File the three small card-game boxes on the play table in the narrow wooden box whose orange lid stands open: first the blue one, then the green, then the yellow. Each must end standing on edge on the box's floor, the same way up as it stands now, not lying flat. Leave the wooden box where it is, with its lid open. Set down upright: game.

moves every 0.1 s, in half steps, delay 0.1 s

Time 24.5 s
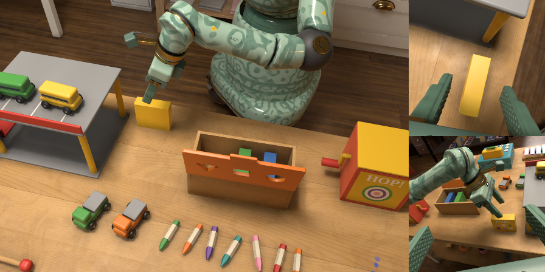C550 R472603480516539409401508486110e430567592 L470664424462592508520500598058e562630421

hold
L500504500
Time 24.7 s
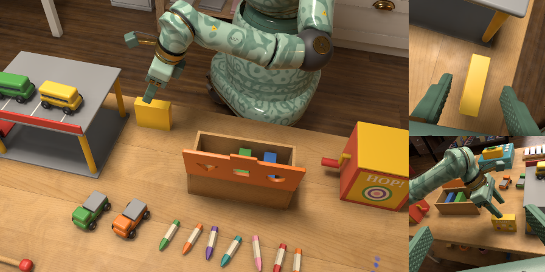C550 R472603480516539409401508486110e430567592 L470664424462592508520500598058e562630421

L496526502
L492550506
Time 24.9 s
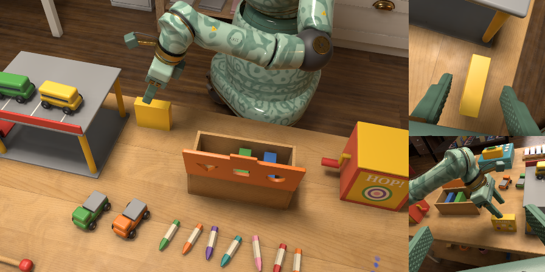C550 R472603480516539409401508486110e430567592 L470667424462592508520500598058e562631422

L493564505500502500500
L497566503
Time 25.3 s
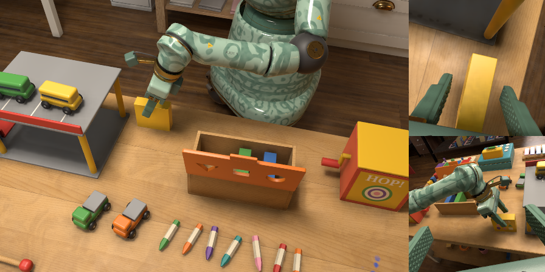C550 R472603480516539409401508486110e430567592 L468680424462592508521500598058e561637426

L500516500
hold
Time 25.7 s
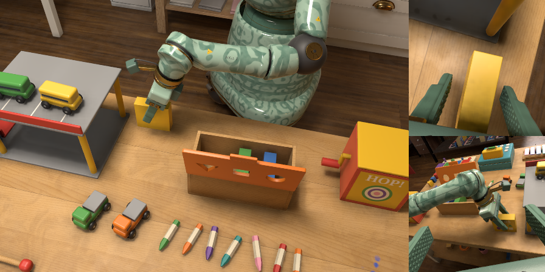C550 R472603480516539409401508486110e430567592 L468682424462592508521500598058e561637427

hold
hold
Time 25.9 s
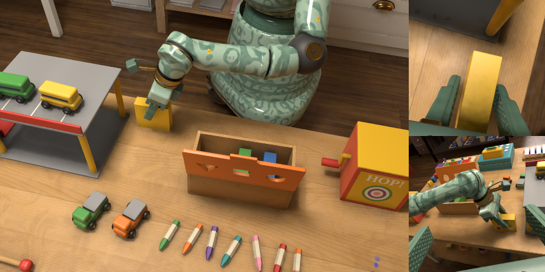C550 R472603480516539409401508486110e430567592 L468682425462592508521500598028e562637427

hold
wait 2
L501474498500494500500e501498498
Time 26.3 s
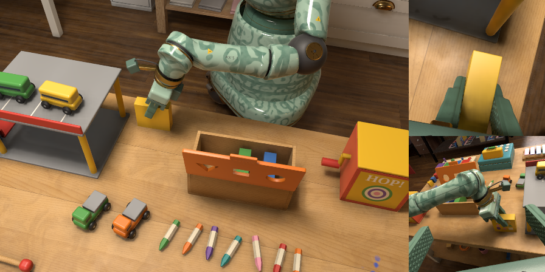C550 R472603480516539409401508486110e430567592 L468682425462592508521500598028e562637427

L502450494500486500500
L507446485500476500500
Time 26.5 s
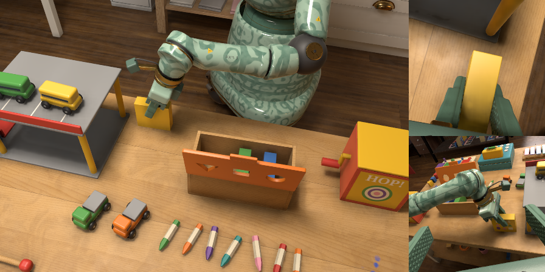C550 R472603480516539409401508486110e430567592 L469679424461592507518500598028e562636426

L511456478500468500500
L514464475500464500500
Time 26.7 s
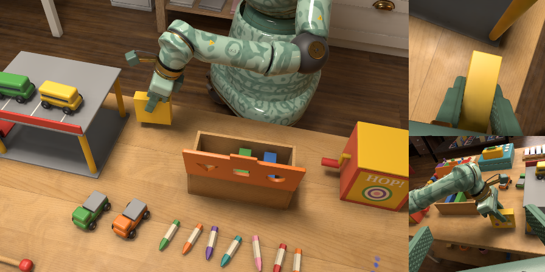C550 R472603480516539409401508486110e430567592 L470674422461592503508500600028e563635425

L516468472500464500500
L518472473500464500500
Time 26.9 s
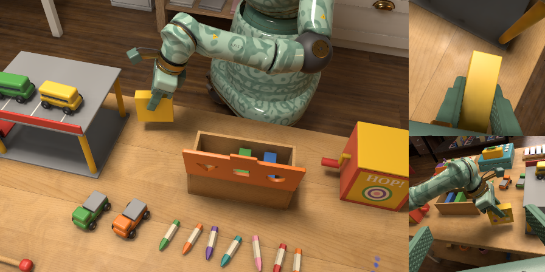C550 R472603480516539409401508486110e430567592 L471670419461592498494500600028e564633423

L518476473500464500500
L518480473500464500500e508496497
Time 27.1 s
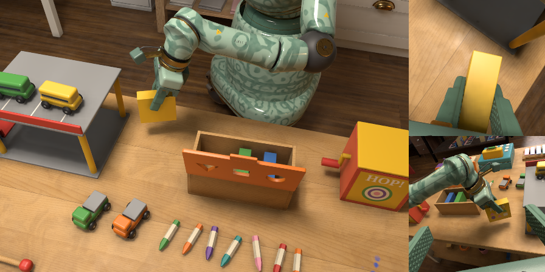C550 R472603480516539409401508486110e430567592 L473667416461592493480499598028e565632422

L519482472498466499500
L519482474498466499500
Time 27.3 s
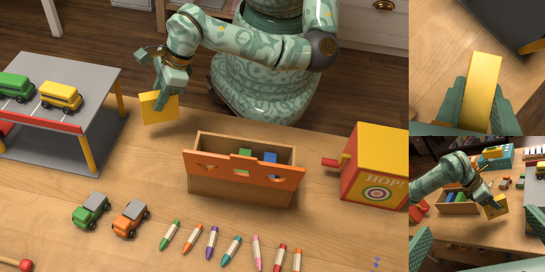C550 R472603480516539409401508486110e430567592 L475665413463592488467499595028e566631422

L518482473499464502500
L519484474500464500500
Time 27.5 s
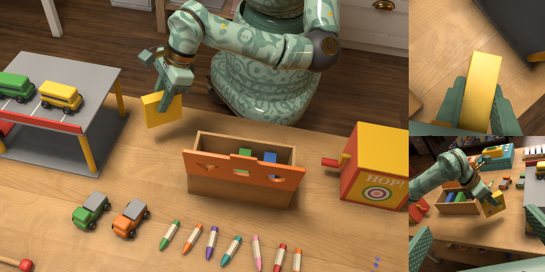C550 R472603480516539409401508486110e430567592 L477663410465592483455500589028e567630421

L521484473498464499500
L519484474498464499500
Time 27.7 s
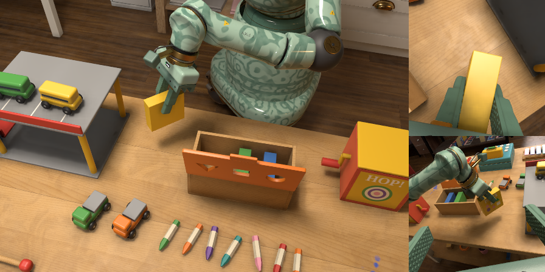C550 R472603480516539409401508486110e430567592 L479662407467592478443500582028e567629420

L521486476500464500500
L522486474500466500500e500496497
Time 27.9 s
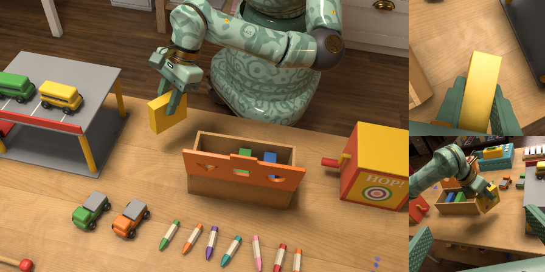C550 R472603480516539409401508486110e430567592 L481660405471592474433500574028e567628419

L524486473500464500500
L524488473500464500500
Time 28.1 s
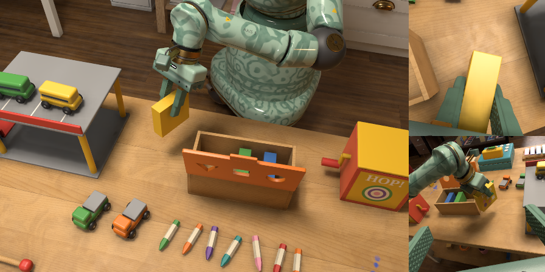C550 R472603480516539409401508486110e430567592 L483659402474592470424500565028e567628419

L525486471498464499500
L528486471498466499500
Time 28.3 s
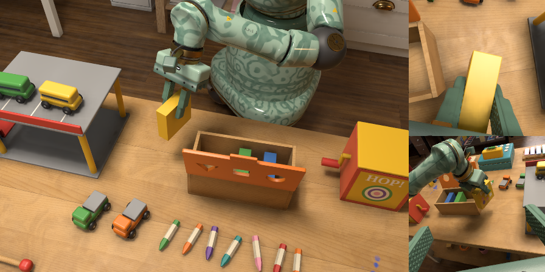C550 R472603480516539409401508486110e430567592 L486658398479592467415499553028e568626418

L528486471500466500500
L533486468500464500500
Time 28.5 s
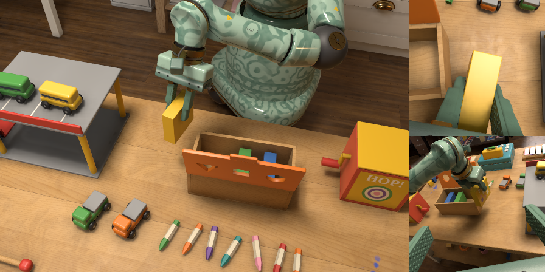C550 R472603480516539409401508486110e430567592 L489657395483592464409500542028e568625417

L540486463500466500500
L553484454500476500500e532484491
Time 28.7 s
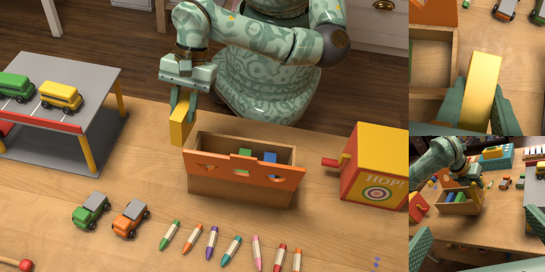C550 R472603480516539409401508486110e430567592 L493656391488592463404500529028e570623416

L565486446500488500500
L570494455498496499500
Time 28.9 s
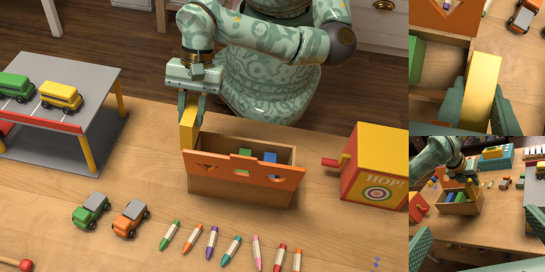C550 R472603480516539409401508486110e430567592 L499654386491592462402500522028e575621415

L567500468
L541502486
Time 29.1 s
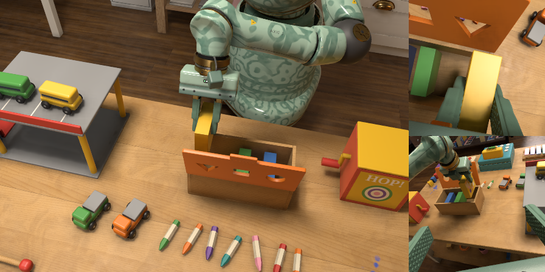C550 R472603480516539409401508486110e430567592 L506654381492592462402500521028e582618415

hold
hold
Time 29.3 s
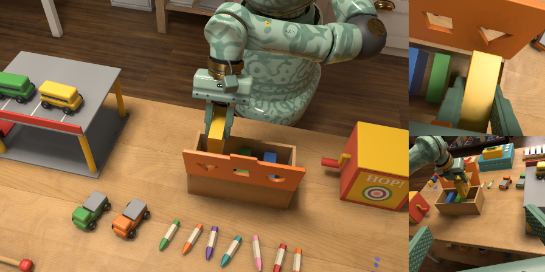C550 R472603480516539409401508486110e430567592 L510654380492592461402500521028e584617415

hold
L501524498500498500500
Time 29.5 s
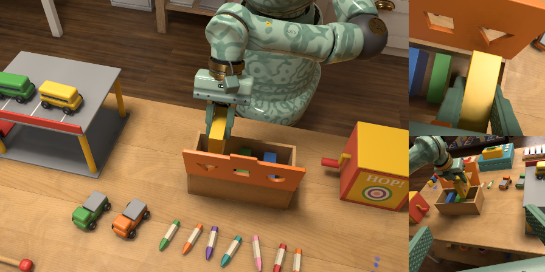C550 R472603480516539409401508486110e430567592 L510654380492592461402500521028e584617415

L500552497
L498574499
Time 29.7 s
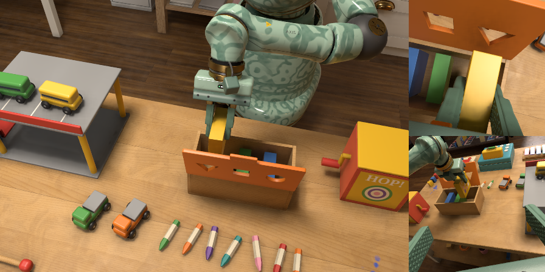C550 R472603480516539409401508486110e430567592 L510658380492592461402500520028e584620416

L500578500
L502574501500498500500
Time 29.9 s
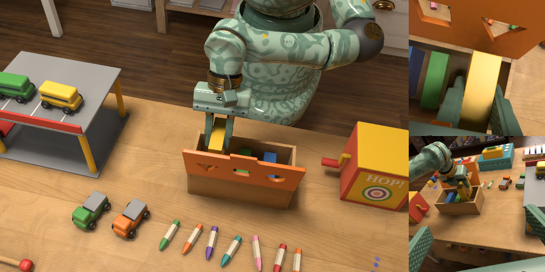C550 R472603480516539409401508486110e430567592 L509667379492592462402500520028e584623418

L502562501
L502544501
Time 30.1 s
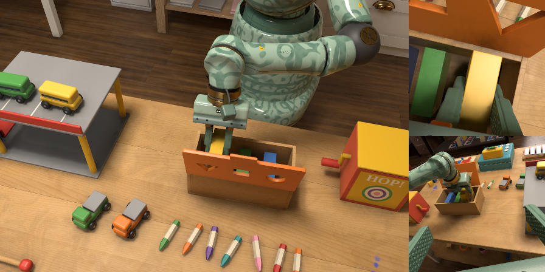C550 R472603480516539409401508486110e430567592 L509675380493592462402500520028e584626420

L502528501
L502514501
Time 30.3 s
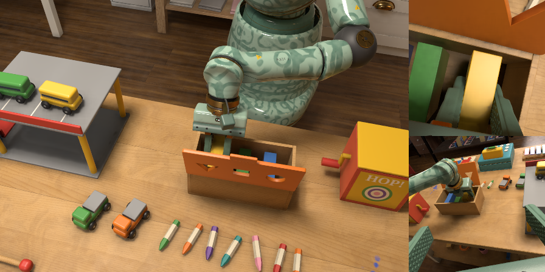C550 R472603480516539409401508486110e430567592 L509679379493592461402500520028e584627420

L502506501
hold
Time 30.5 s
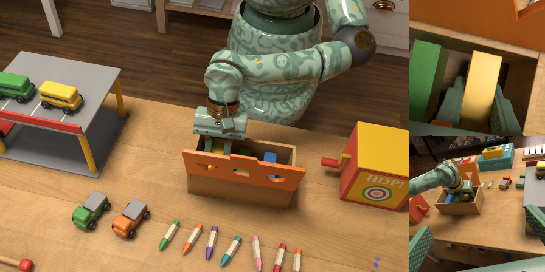C550 R472603480516539409401508486110e430567592 L510680379493592461402500520028e584628421

hold
L500500500500500500513
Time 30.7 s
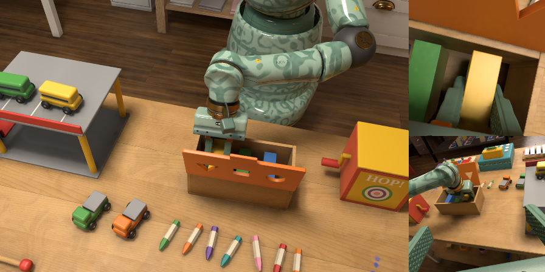C550 R472603480516539409401508486110e430567592 L510680380492592461402500520028e584628421

hold
hold
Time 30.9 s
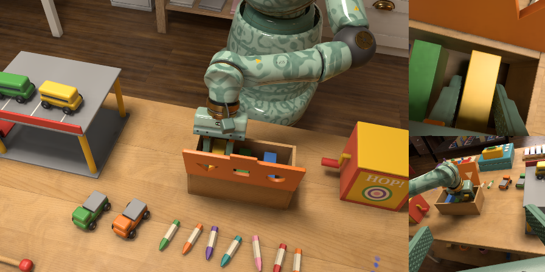C550 R472603480516539409401508486110e430567592 L510681379492592461402500520041e584628421

hold
L500482503
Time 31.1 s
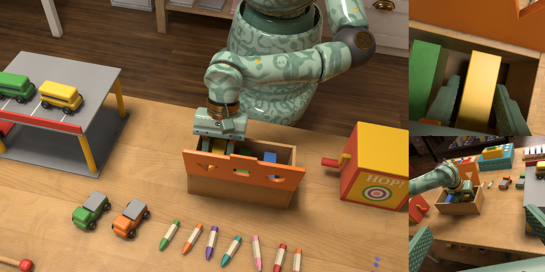C550 R472603480516539409401508486110e430567592 L510681379492592461402500520041e583628421

L500454506e505488494
L503430515500502500500e509478489
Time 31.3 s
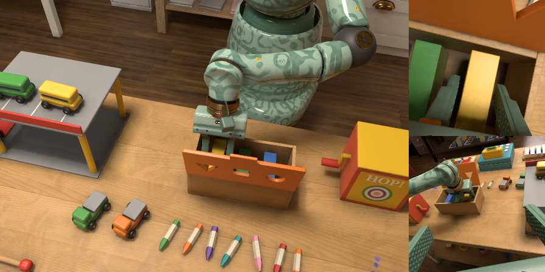C550 R472603480516539409401508486110e430567592 L509676380492592461402500520041e584626420

L508416533
L511412549
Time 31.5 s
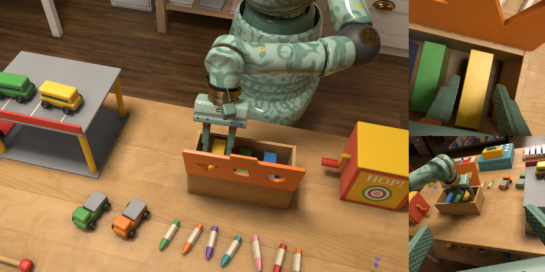C550 R472603480516539409401508486110e430567592 L510668383492592462402500520041e586623418

L511412557500500500500
L513420561500500500540
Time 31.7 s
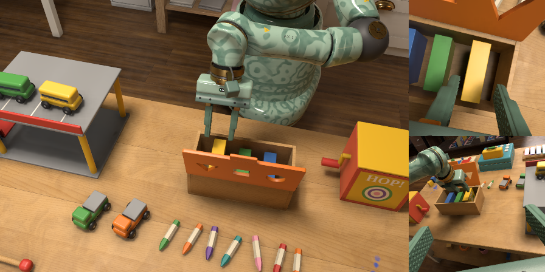C550 R472603480516539409401508486110e430567592 L511658390492592461402500520041e588618416

L513430561500500500540
L512452547501500498540
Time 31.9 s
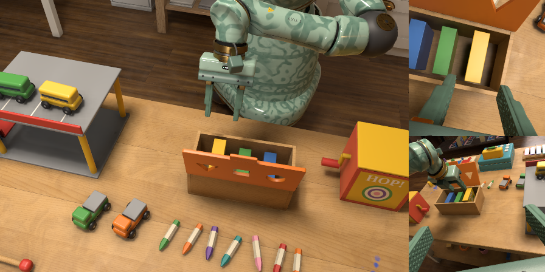C550 R472603480516539409401508486110e430567592 L513651396491592461402500520080e589613414

L506478524501500498530
hold
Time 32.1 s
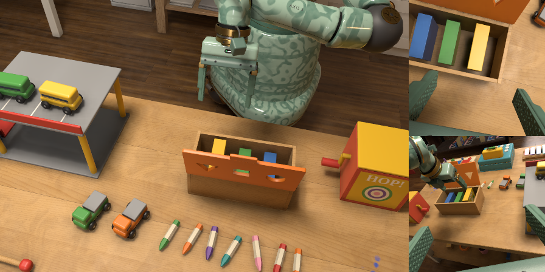C550 R472603480516539409401508486110e430567592 L514648399492592461402500520110e589611414

hold
L502500501
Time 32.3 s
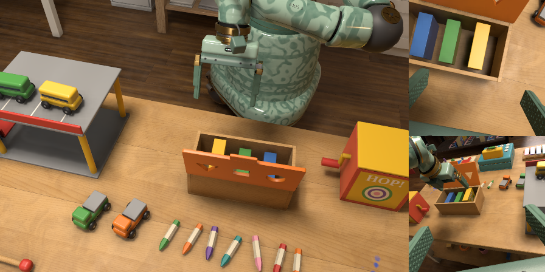C550 R472603480516539409401508486110e430567592 L514648399492592462402500520110e589611414

hold
hold
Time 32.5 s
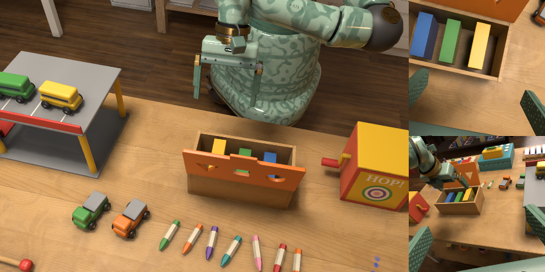C550 R472603480516539409401508486110e430567592 L514648399492592462402500520110e589611414

hold
hold
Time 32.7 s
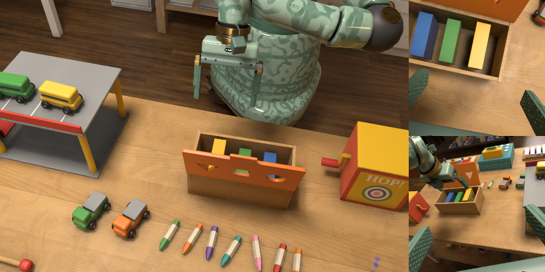C550 R472603480516539409401508486110e430567592 L514648399492592462402500520110e589611414

hold
hold
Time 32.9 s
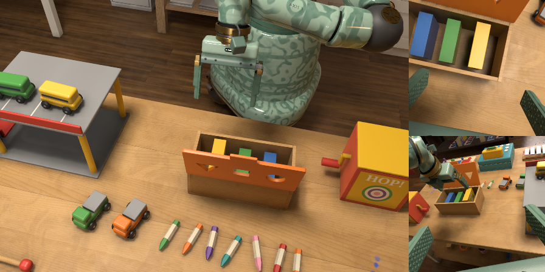C550 R472603480516539409401508486110e430567592 L514648399492592462402500520110e589611414

done
